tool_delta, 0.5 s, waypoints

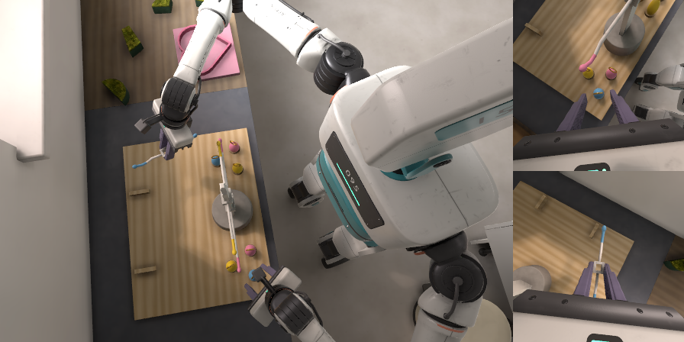R -247 926 314, -31 93 -17, -49 -1 87, 24. L 5 985 -27, -27 93 23, 65 0 76, 56. Base. Camera 1915, 0 96 27, 100 0 0

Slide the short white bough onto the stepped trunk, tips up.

R526417357523500440476 L500500500
